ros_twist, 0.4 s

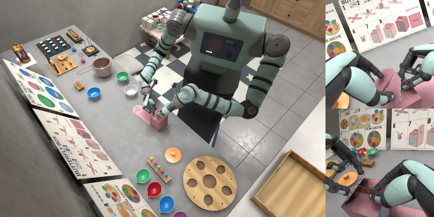R 395 -202 104, 19 82 -54, 95 -30 -11, 0, tips 14 33 104, 14 44 104, 6 37 53. L 406 -167 136, -15 -44 -89, -95 32 0, 18, tips 12 -18 104, 13 -61 106, 5 -37 62. Base. Camera 963 53 992, -55 -21 -81, -37 93 2

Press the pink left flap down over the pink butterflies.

right_twist: {linear: {x: 0.000, y: 0.000, z: 0.000}, angular: {x: 0.00, y: 0.00, z: 0.00}}
right_gripper: {position: 0.000}
right_thumb: {thumb_x: 0.003, thumb_y: -0.001, thumb_z: 0.000}
right_index: {index_x: 0.000, index_y: 0.000, index_z: 0.000}
right_middle: {middle_x: 0.000, middle_y: 0.000, middle_z: 0.000}
left_twist: {linear: {x: 0.001, y: -0.001, z: -0.003}, angular: {x: 0.00, y: 0.00, z: 0.00}}
left_gripper: {position: 0.018}
left_thumb: {thumb_x: 0.000, thumb_y: 0.000, thumb_z: 0.000}
left_index: {index_x: 0.000, index_y: -0.002, index_z: -0.002}
left_middle: {middle_x: 0.000, middle_y: 0.000, middle_z: 0.000}
cmd_vel: {linear: {x: 0.000, y: 0.000}, angular: {z: 0.000}}
